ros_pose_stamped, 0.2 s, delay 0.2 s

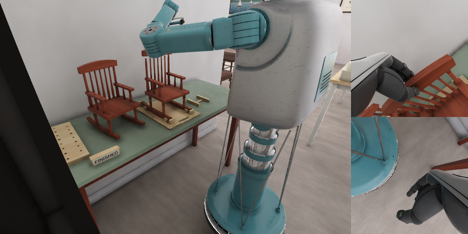R 36 -299 458, -66 -6 -75, 74 7 -67, 24, tips 15 19 124, 16 74 126, 6 43 74. L 599 149 1079, 3 5 -100, -100 -2 -3, 10, tips 15 -33 124, 23 -58 125, 7 -58 125. Base. Camera -255 811 1260, 64 -60 -49, -68 -73 0
right_pose: {position: {x: 0.0357, y: -0.2988, z: 0.4578}, orientation: {x: -0.631, y: -0.689, z: 0.263, w: 0.241}}
right_gripper: {position: 0.0244}
right_thumb: {thumb_x: 0.0152, thumb_y: 0.0194, thumb_z: 0.1242}
right_index: {index_x: 0.0156, index_y: 0.0741, index_z: 0.1257}
right_middle: {middle_x: 0.0063, middle_y: 0.0435, middle_z: 0.0745}
left_pose: {position: {x: 0.5991, y: 0.1489, z: 1.0790}, orientation: {x: -0.715, y: 0.699, z: 0.009, w: 0.027}}
left_gripper: {position: 0.0100}
left_thumb: {thumb_x: 0.0151, thumb_y: -0.0331, thumb_z: 0.1241}
left_index: {index_x: 0.0233, index_y: -0.0577, index_z: 0.1249}
left_middle: {middle_x: 0.0067, middle_y: -0.0584, middle_z: 0.1248}
base: {forward: 0.0000, left: 0.0000, turn_left: 0.000}

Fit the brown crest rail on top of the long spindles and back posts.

right_gripper: {position: 0.0245}
right_thumb: {thumb_x: 0.0150, thumb_y: 0.0190, thumb_z: 0.1250}
right_index: {index_x: 0.0155, index_y: 0.0743, index_z: 0.1257}
right_middle: {middle_x: 0.0063, middle_y: 0.0435, middle_z: 0.0750}
left_pose: {position: {x: 0.5992, y: 0.1492, z: 1.0726}, orientation: {x: -0.715, y: 0.699, z: 0.009, w: 0.027}}
left_gripper: {position: 0.0000}
left_thumb: {thumb_x: 0.0183, thumb_y: -0.0599, thumb_z: 0.1131}
left_index: {index_x: 0.0206, index_y: -0.0421, index_z: 0.1181}
left_middle: {middle_x: 0.0052, middle_y: -0.0469, middle_z: 0.1191}
base: {forward: 0.0001, left: 0.0001, turn_left: 0.000}
